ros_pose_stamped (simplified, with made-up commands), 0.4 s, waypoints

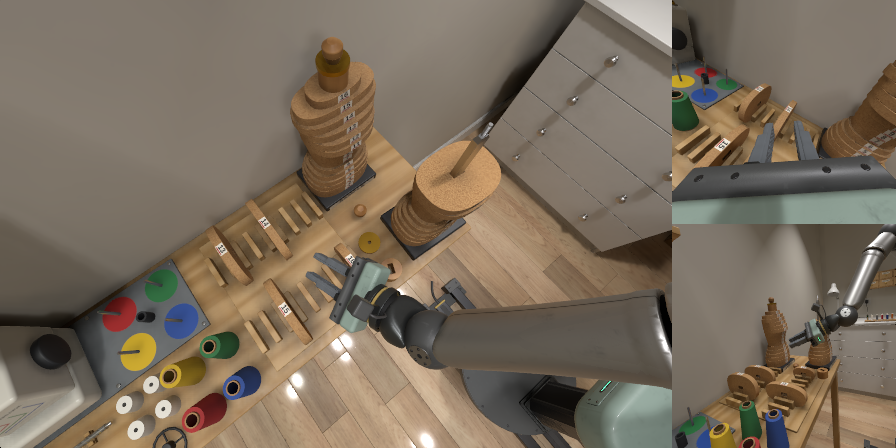R 620 414 209, 88 27 -39, 42 -83 37, 26. Base. Camera 505 450 756, 28 -19 -94, -61 -79 -2
pose: {position: {x: 0.6197, y: 0.4139, z: 0.2089}, orientation: {x: 0.780, y: 0.293, z: 0.552, w: 0.031}}
gripper: {position: 0.0262}
base: {forward: 0.0000, left: 0.0000, turn_left: 0.000}

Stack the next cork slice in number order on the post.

pose: {position: {x: 0.6182, y: 0.5159, z: 0.1407}, orientation: {x: 0.870, y: 0.082, z: 0.487, w: 0.006}}
